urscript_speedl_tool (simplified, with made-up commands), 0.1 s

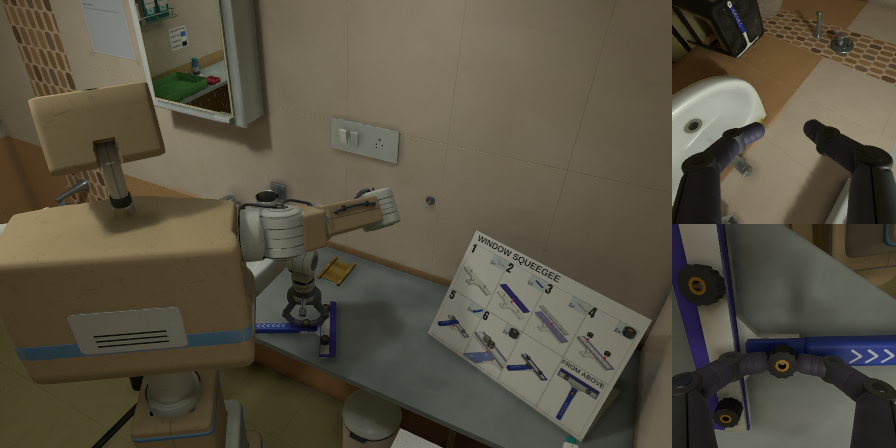R -91 1056 1020, 0 100 0, -100 0 4, 20, tips 0 -20 130, 0 17 131. L -720 805 1180, -18 51 84, -50 -78 37, 35, tips 0 26 146, 0 -25 146. Base. Camera 1076, 0 57 82, 100 1 0

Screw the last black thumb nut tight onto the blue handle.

right: speedl(in_tool([-0.056, 0.113, 0.009, 0.01, 0.02, -0.09]), a=5)
right: rq_move(245)
right: set_thumb([0.000, 0.000, 0.000])
right: set_index([0.000, 0.000, 0.000])
left: speedl(in_tool([0.000, 0.000, 0.000, 0.00, 0.00, 0.00]), a=5)
left: rq_move(184)
left: set_thumb([0.000, 0.000, 0.000])
left: set_index([0.000, 0.000, 0.000])
set_base([0.000, 0.000, 0.00])
